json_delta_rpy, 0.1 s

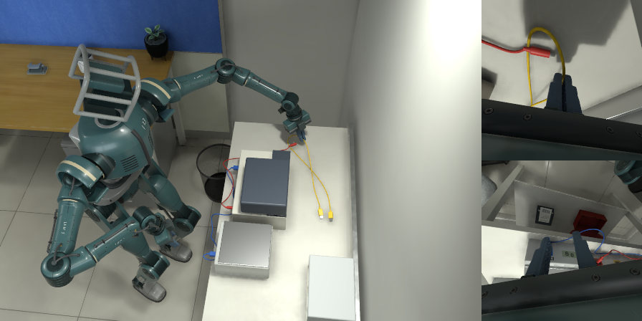R 353 -172 143, 21 26 -94, -78 63 0, 34. L 544 550 50, 33 -1 -94, 51 84 17, 3. Base. Camera 1026 -763 1680, -32 52 -79, 88 48 -4

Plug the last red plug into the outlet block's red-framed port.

{"left": {"position": {"x": 2.5, "y": 3.6, "z": -6.1}, "grip": 0.00}}
